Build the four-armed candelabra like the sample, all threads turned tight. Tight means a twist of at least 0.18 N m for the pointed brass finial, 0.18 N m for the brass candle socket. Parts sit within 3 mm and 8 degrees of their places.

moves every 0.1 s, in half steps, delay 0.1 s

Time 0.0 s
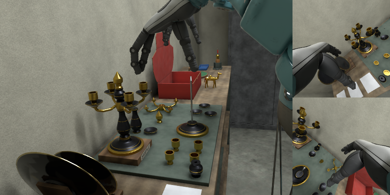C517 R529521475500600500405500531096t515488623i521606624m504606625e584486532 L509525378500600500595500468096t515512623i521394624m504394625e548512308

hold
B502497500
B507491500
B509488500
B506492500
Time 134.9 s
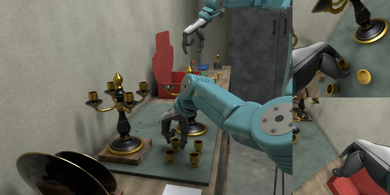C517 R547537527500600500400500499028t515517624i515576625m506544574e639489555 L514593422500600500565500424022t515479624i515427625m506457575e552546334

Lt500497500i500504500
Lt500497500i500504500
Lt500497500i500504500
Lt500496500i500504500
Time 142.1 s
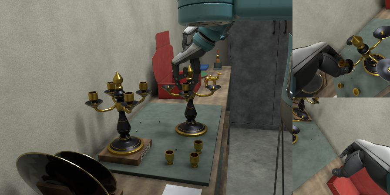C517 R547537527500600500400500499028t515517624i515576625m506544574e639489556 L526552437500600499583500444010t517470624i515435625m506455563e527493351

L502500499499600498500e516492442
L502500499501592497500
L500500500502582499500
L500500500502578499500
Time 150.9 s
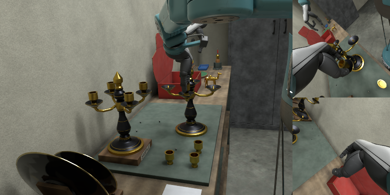C517 R547537527500600500400500499028t515517624i515576625m506544574e639489556 L526553438499600499484499401017t516475624i515430626m507457567e529490345

L502500499502428499500m499500506
L504500500502430499500t499501500m500500502e503492497
L501498502500432500500m500500502e495524504
L498500501500422500500m500500502
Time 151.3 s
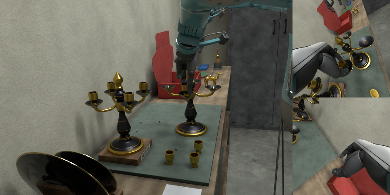C517 R547537527500600500400500499028t515517624i515576625m506544574e639489556 L527553438500600499528499404017t515476624i515430626m506457571e530485344

L498500501500408500500
L499498503503396501500m500500502
L499498503501390502500e483502590
L498500501500386500500
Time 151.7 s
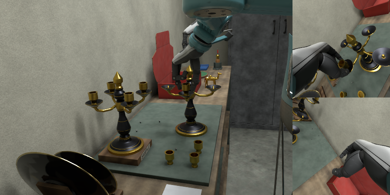C517 R547537527500600500400500499028t515517624i515576625m506544574e639489556 L526552438500600500588500452018t515476624i515430626m506457573e526490357

L498500501500386500500e496502613
L500502500498386501500e508476615
L500500500498386501500e520458612
L500498500498406501500e520472585
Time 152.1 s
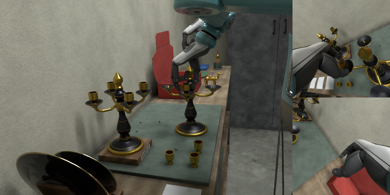C517 R547537527500600500400500499028t515517624i515576625m506544574e638489556 L526553438500600500595500533018t515476624i515430626m506457574e527486380

L500498500498450501500
L500500500
hold
hold
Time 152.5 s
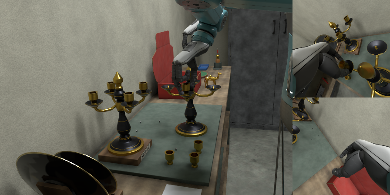C517 R547537527500600500400500499028t515517624i515576625m506544574e638489556 L526552438500600500585500553018t515476624i515430626m506457574e529485385

Lt500495500i500506500
hold
L502500499t500495500i500507500
L502500499502510499500t500501500
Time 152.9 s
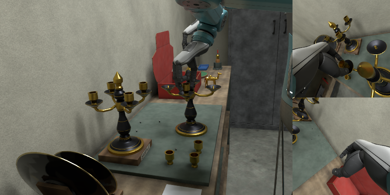C517 R547537527500600500400500499028t515517624i515576625m506544574e639489556 L526552438500600500585501552012t515473625i515434626m506457574e529485385

L500500500502548499500t500496499i501506498
L500500500500588500500t501491497i502511496m500500497e493478436
L502500499500608500500t501487496i502514495
L502500499500612500500i502513496m500500497e496484401
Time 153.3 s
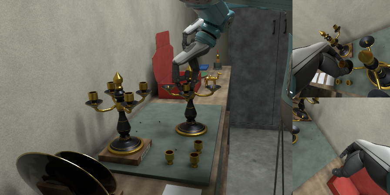C517 R547537527500600500400500499028t515517624i515576625m506544574e639489556 L526553438500600500599500512010t516472624i515436625m506457572e528483378

L500500500500614500500m500500497
L500498500499612498500t500489497m500500497
L502498499500606500500m500500497e513498405
L502500499502602499500e519480437
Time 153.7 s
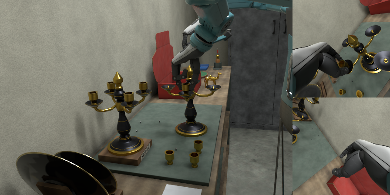C517 R547537527500600500400500499028t515517624i515576625m506544574e639489556 L526553438500600499570500428010t516471624i515436625m507457568e529481352

L502500499501590497500m500500497
L502500499501574497500
L500500500499564498500m500500497
L498498501500562500500e496522495
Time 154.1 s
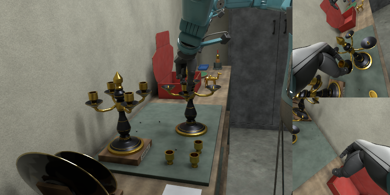C517 R547537527500600500400500499028t515517624i515576625m506544574e639489556 L526553438500600500519500402010t515471624i515435625m507457565e531478347

L500498500500566500500e488566490
L500498500500570500500m500499499e484588493
L500500500500574500500e485588512
L500500500500586500500
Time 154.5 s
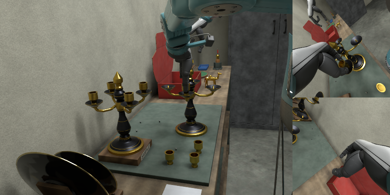C517 R547537527500600500400500499028t515517624i515576625m506544574e639489556 L526553438500600499469499405010t515471624i515436625m507456563e528493347

L500498500500600500500
L500498500500608500500
L500500500500612500500e491514598
L500500500501614502500
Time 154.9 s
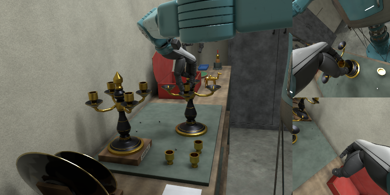C517 R547537527500600500400500499028t515517624i515576625m506544574e638489556 L526553438501600500412500452011t516471624i515436625m507456563e525501363

L500498500501612502500e504488606
L500498500498576501500
L500498500498532501500
hold
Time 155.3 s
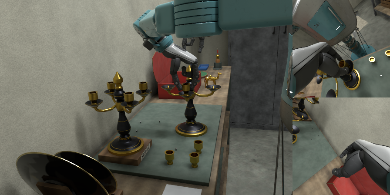C517 R547537527500600500400500499028t515517624i515576625m506544574e638489556 L526553438501600500400501504011t516471624i515436625m507456563e526500377

hold
hold
hold
hold
hold
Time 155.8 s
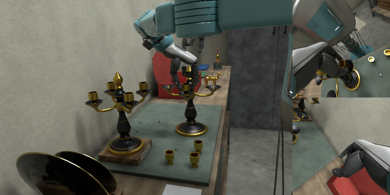C517 R547537527500600500400500499028t515517624i515576625m506544574e639489556 L526553438500600500400500505011t516471624i515436625m507456563e526500378

hold
L499498498t499493498i501508498
L497498499501492502500t500499500i500501500
L497498499501454502500t500501500i500499500
L497498499500412500500t500502500i500499500e494496417
L499500498500390500500t500502500i500499500
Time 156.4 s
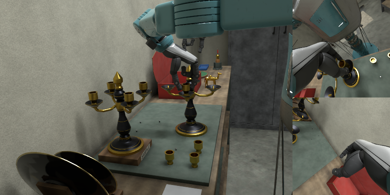C517 R547537527500600500400500499028t515517624i515576625m506544574e639489556 L526552438499600500401499483013t516473624i515433626m507456563e526500374

L500500500500386500500t500503500i500499500e506486393
L500500500502386499500t500501500i500499499
L500500500502388499500e517462416
L500500500502402499500e517444444
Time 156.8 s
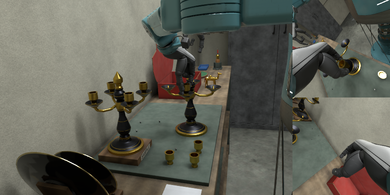C517 R547537527500600500400500499028t515517624i515576625m506544574e639489556 L526552438499600499445499416016t516475624i515432625m507456563e526497353

L500500500502418499500
L502500499502428499500
L502498499502432499500t500501500i500499500m500501504e512446498
L503500501501434497500m500500506e509448512
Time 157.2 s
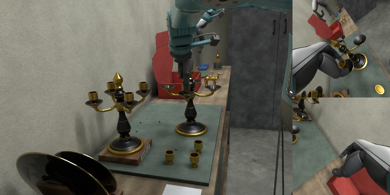C517 R547537527500600500400500499028t515517624i515576625m506544574e639489556 L526552438499600499508499400016t516475624i515431625m507456564e530483345

L503500501499434498500m500500506
L500500500500430500500m499500506
L498500501501416502500m499500505
L496498501503404501500m500501503
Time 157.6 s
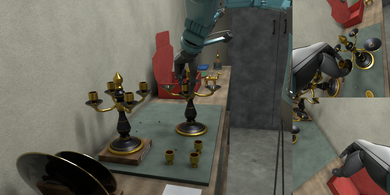C517 R547537527500600500400500499028t515517624i515576625m506544574e638489556 L526553437500600499557499418017t516475624i515430625m506457572e530480349

L497498503502394499500m500500502e487498578
L499500503500390500500
L499498503498386501500e494496612
L500500500498386501500
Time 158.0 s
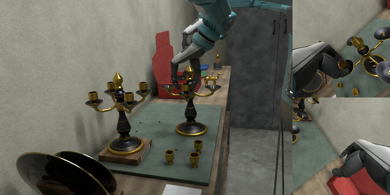C517 R547537527500600500400500499028t515517624i515576625m506544574e638489556 L526552438500600500599500483017t516475624i515430625m506457574e527480368

L502500499498386501500
L502500499500394500500e511516584
L503502501500432500500
L503500501498474501500
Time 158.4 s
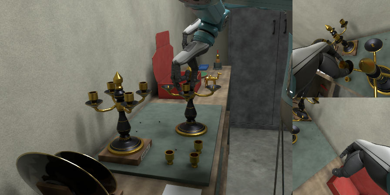C517 R547537527500600500400500499028t515517624i515576625m506544574e639488555 L526552438500600501586500551017t515476624i515430625m506457574e529483384

hold
hold
L500500500t499499500
Lt499496500i500503500
L500502500502502499500
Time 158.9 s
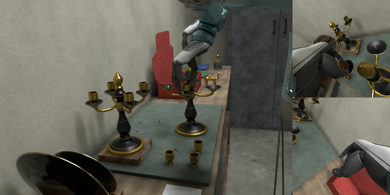C517 R547537527500600500400500499028t515517624i515576625m506544574e639488555 L526552438500600500585500552017t515475624i515430625m506457574e529483385

L500502500502510499500t500497500i500503500
L500500500500548500500t500502500i500503500
L497500499500588500500i500503500
L499500498500608500500i500504500e491480411
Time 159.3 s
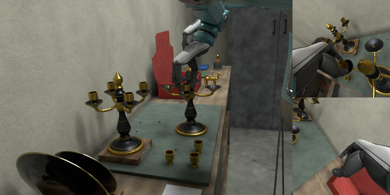C517 R547537527500600500400500499028t515517624i515576625m506544574e639488555 L526552438500600500592500539013t515473624i515433625m506457574e529483382

L501500497500612500500i500504500
L502498499500612500500i500502500
L503498501500612500500t501496500i501504499e507504395
L502500499499608498500t501491498i501509497m500500497
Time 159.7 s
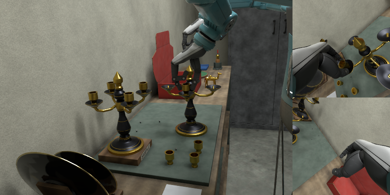C517 R547537527500600500400500499028t515517624i515576625m506544574e639489556 L526552438500600500592500461014t515475624i515435626m506457574e527481362

L502502499499602498500t501488497i502513496e517486438
L502502499501588497500m500500497
L502500499501572497500t501490498i503514496m500500497e511476485
L500500500501564497500i502514496m500500497
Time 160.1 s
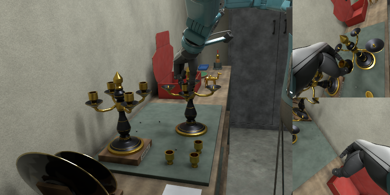C517 R547537527500600500400500499028t515517624i515576625m506544574e638489556 L526553438500600499541499409010t515471623i515435625m506457571e530479348

L500500500500560500500m500500497e495522493
L501500502500564500500m500500497e487562488
L500500500500568500500t501494499i502509498m500500497e483588496
L500500500500572500500t500497499i501506499m500500497e484592508
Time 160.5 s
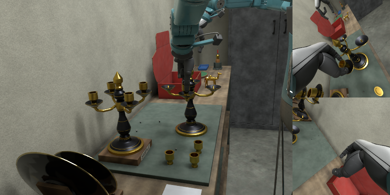C517 R547537527500600500400500499028t515517624i515576625m506544574e639489556 L526552438500600500490500400011t515472624i515436625m506456567e529488346

L499500498500584500500m500499498
L501500497500600500500t500496499
L502500499500608500500t500495499i501509498
L500500500500612500500t500493499i502511497m500499499e489516601
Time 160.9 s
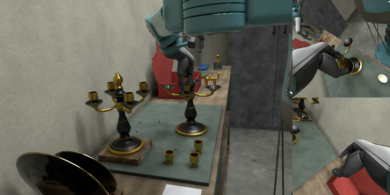C517 R547537527500600500400500499028t515517624i515576625m506544574e639489556 L526552438500600500432500427012t515472624i515434626m506456564e526500357

L500500500500614500500t500492498i502512497
L499500498498612501500t500490497i502513496e505490607
L499500498498580501500
L499500498499536503500
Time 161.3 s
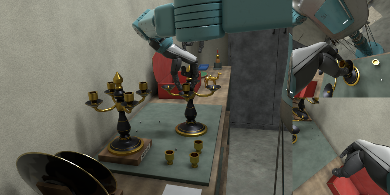C517 R547537527500600500400500499028t515517624i515576625m506544574e638489555 L526552438501600500400501497012t515472624i515436625m506455563e526500377

Lt500494499i501508498
Lt500497500i501505499
L497500499500500500500t500496499m500500501
Lt500498499i500503499
